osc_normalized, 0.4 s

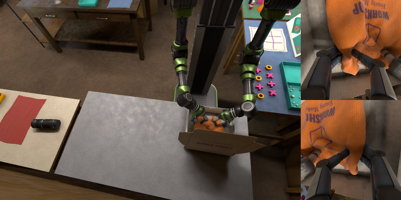R 506 -40 843, 25 24 -94, -6 -96 -26, 5, tips 0 -10 142, 12 11 145, -12 12 145. L 513 73 842, 22 -26 -94, -6 -97 25, 2, tips 0 8 141, 12 -11 145, -12 -11 145. Base. Camera 941 -213 1943, -45 -15 -88, -15 98 -9

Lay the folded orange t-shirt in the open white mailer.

[-0.031, 0.002, -0.036, -0.003, 0.057, 0.021, 1.00, 0.000, 0.000, 0.000, 0.000, 0.000, 0.000, 0.000, 0.000, 0.000, -0.029, -0.001, -0.039, 0.013, 0.055, -0.010, 1.00, 0.000, 0.000, 0.000, 0.000, 0.000, 0.000, 0.000, 0.000, 0.000, 0.000, 0.000, 0.000]
